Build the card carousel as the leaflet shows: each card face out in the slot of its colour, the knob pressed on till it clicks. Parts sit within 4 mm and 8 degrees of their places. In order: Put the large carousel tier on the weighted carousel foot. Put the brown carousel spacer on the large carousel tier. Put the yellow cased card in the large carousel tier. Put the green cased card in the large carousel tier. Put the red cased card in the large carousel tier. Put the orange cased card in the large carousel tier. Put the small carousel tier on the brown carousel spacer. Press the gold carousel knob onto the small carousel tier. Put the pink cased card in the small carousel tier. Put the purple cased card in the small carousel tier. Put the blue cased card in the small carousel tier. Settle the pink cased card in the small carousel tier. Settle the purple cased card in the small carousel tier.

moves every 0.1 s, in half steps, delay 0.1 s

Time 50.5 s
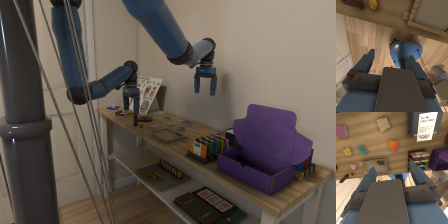C514 R545540525500600500564500423094e508491455 L450569537500600500564500423094e407534475

hold
L493506500
L480514500
L464528502502502499500
L448540504503506498500
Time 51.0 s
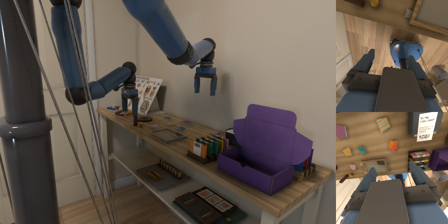C514 R545540525500600500564500423094e508491455 L447571538500600500564500423094e406534474

L438546504502510499500
L437546502500514500500
L448538501500512503500
L467524502500506503500
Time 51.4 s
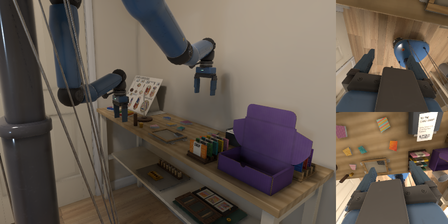C514 R545540525500600500564500423094e508491455 L434581538501600500557499418094e401535467

L482512503
hold
L499500498
R499498498
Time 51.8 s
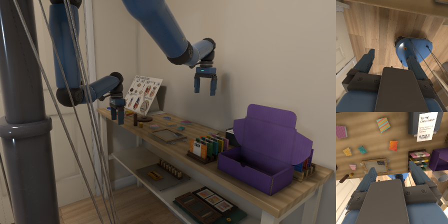C514 R545540525500600500564500423094e508491455 L430584539500600500556500417094e401535465

hold
hold
B501501502
B505505506
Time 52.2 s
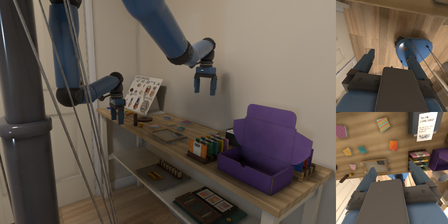C514 R545540525500600500564500423094e508491455 L430584539500600500556500417094e401535465

B509510511
B514516517
B518520522
B522525527
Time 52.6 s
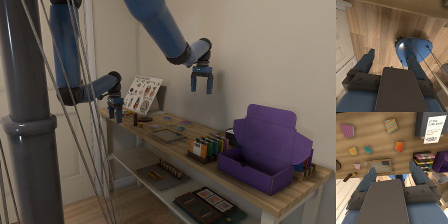C514 R541540536500600500567500426094e507491463 L426583545500600500559500419094e399535469

B525528531
B528531534
B530534537
B531536540
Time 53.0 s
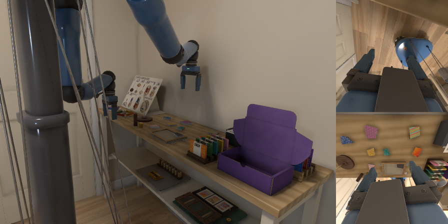C514 R528540565500600500574500433094e502491487 L413584563500600500567500426094e395535484

B532538542
B532538542
B532538541
B532537541
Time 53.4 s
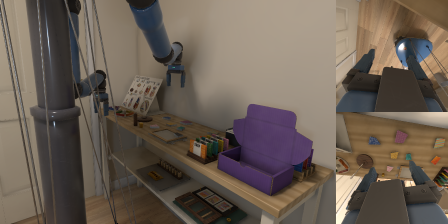C514 R508540600500600500582500443094e492491519 L394584583500600500576500435094e386535502

B531536540
B529533537
B527530534
B524527530
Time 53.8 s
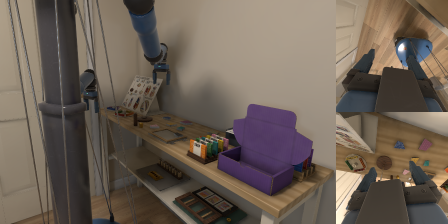C514 R485540630500600500588500453094e479491548 L374584599500600500583500444094e376535518

B521523526
B517519521
B513514516
B508509511
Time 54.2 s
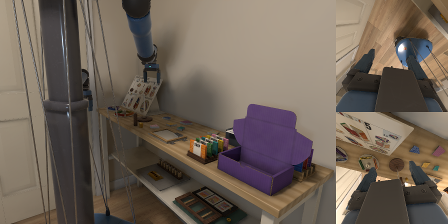C514 R468541648500600500592500460094e468491566 L360584609500600500587500451094e368535528

B504504505
hold
hold
hold
